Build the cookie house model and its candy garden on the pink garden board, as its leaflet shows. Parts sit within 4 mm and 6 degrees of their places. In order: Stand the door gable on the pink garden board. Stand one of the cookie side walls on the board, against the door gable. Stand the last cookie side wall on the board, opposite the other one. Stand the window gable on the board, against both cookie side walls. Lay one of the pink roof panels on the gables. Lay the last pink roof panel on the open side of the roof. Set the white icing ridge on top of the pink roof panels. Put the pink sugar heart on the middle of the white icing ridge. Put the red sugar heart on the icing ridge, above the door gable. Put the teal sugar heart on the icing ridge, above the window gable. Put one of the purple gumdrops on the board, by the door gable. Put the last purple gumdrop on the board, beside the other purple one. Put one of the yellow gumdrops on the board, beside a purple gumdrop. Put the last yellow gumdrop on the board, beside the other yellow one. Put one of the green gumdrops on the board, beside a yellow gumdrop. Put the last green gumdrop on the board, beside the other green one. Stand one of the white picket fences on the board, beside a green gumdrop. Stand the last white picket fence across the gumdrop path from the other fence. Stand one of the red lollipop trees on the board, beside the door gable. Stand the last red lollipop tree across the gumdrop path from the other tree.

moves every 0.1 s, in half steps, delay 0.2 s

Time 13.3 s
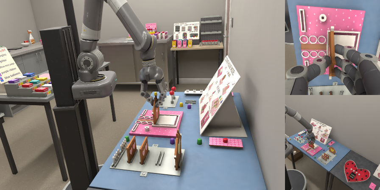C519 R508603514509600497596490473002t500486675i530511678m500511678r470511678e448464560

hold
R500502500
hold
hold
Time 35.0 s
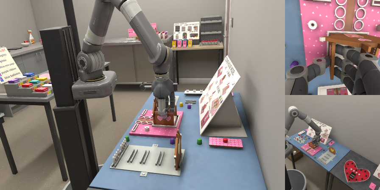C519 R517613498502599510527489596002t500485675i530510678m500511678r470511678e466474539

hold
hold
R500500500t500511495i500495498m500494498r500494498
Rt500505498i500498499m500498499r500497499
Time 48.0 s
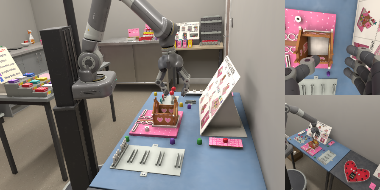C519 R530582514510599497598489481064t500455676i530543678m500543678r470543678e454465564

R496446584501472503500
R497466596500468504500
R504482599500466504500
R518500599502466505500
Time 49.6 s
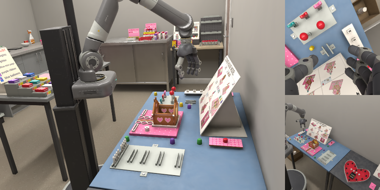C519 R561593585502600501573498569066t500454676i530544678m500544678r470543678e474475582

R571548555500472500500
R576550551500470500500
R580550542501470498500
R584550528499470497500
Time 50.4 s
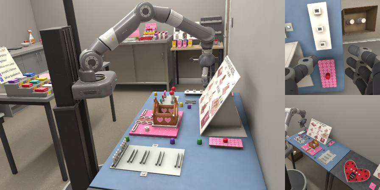C519 R595614602499600501537500593066t500454676i530544678m500544678r470543678e505508588

R568524450499488497500
R551522462501490498500
R533520476501494498500
R516510490
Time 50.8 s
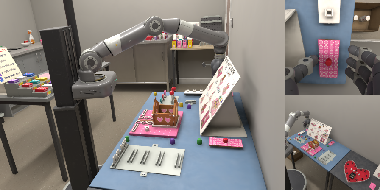C519 R610620593499600501527500596066t500454676i530544678m500544678r470543678e515525583

hold
R501498498
hold
R501502498
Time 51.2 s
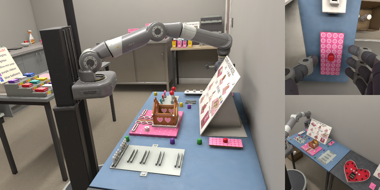C519 R612621591500600501526500596066t500454676i530544678m500544678r470543678e516529582

R499512497
R499524497498502499500
R499528497
R500524500
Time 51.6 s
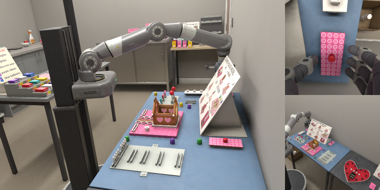C519 R612625591500600500527500596066t500454676i530544678m500544678r470543678e517529582

hold
hold
R500500500
hold
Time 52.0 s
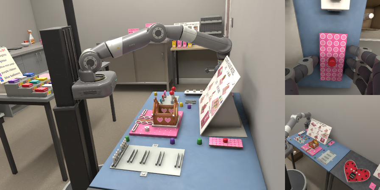C519 R612627591500600500527500596066t500454676i530544678m500544678r470543678e517531582

Rt500504500i500496500m500496500r500496500
Rt500505500i500495500m500495500r500495500
Rr500495500
Rt500505500i500495500m500495500r500495500
Rt500505500i500495500m500496500r500495500
Rt500500501i500495500m500495500r500499500
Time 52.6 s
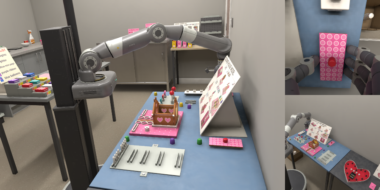C519 R612627591500600500527500596058t500458676i530539678m500539678r470539678e517531582

Rt500502500i500499500m500499500
Rt500506499i500499500m500499500r500498500
Rt500511497i500498499m500498499r500496499
Rt500511497i500497499m500496499r500495499
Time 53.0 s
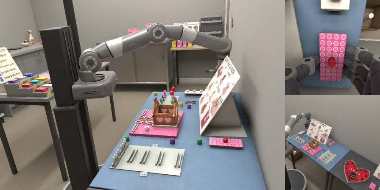C519 R612627591500600500527500596055t500458676i530537678m500537678r470538678e517531582

R498498499t500511498i500495499m500495499r500494499
R496480503i500494499m500494499
R490460511503500499500
R473448529508500497500
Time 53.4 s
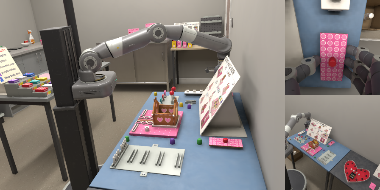C519 R612626591500600500527500596054t500461676i530537678m500538678r470537678e517529582

R455442549512500497500
R443442561514500498500
R436446570515500496500e447408510
R434450571515500496500e445416509
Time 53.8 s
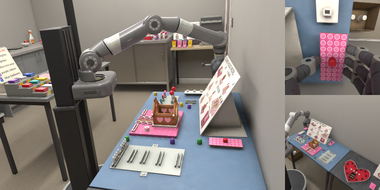C519 R603614601503600508527491596053t500461676i530537678m500537678r470537678e509511583

R432450570517498497500e445424501
R430448560519498498500
R422446548520500496500
R417444521520500496500
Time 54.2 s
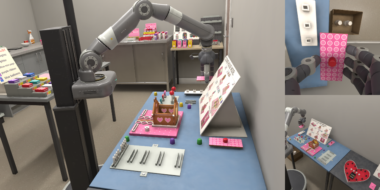C519 R588603616507598521526478594053t500461676i530537678m500537678r470537678e496493583

R416444491519500498500
R421446461516500499500
R428452437514498498500
R435458421512498499500
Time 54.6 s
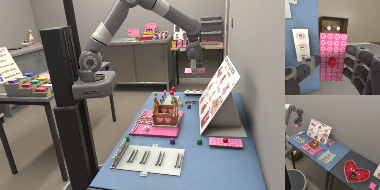C519 R569590616511594533525465590053t500461676i530537678m500537678r470537678e478477575

R441464413511500501500
R451468406509500500500
R455470402506498501500
R457474398506498501500
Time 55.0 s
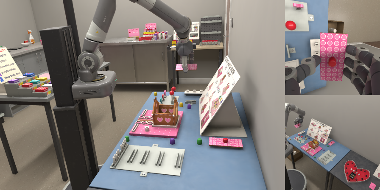C519 R557583601513591540524458587053t500461676i530537678m500537678r470537678e463468565

R460478397506500501500
R460482397506500501500
R458486396506500501500
R459490395506500501500
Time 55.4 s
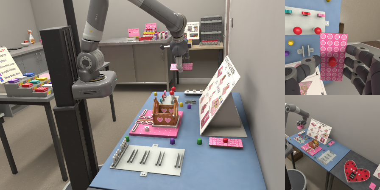C519 R546577576514588545523453585053t500461676i530537678m500537678r470537678e454465560

R459494395506500501500
R461498395506498501500
R461504394507498499500
R461510394507500499500
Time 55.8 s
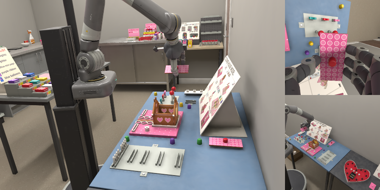C519 R537575554514586550522448583053t500461676i530537678m500537678r470537678e451465555

R461516394506500501500
R462520396506500501500
R462528398507500499500e529522452
R463534399505500498500
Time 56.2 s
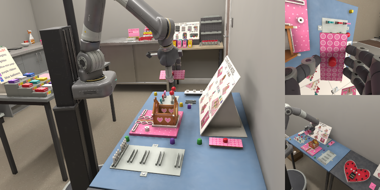C519 R528578531515582554522443579053t500461676i530537678m500537678r470537678e454468546

R464538402504500500500
R465542404507500499500
R466546407507500499500
R470550418505500498500e500542420
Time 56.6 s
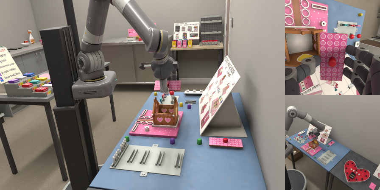C519 R520587509516579559521439576053t500461676i530537678m500537678r470537678e460475532

R475550435503500499500e481538418
R484544464503500499500e480528440
R495536491e486518465
R500520504e492508485
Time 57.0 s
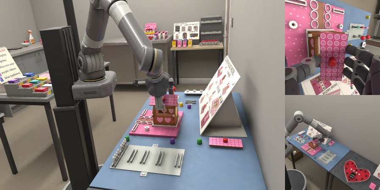C519 R515596495517577562520436574053t500461676i530537678m500537678r470537678e459483515

R501506503
R500500500
hold
hold
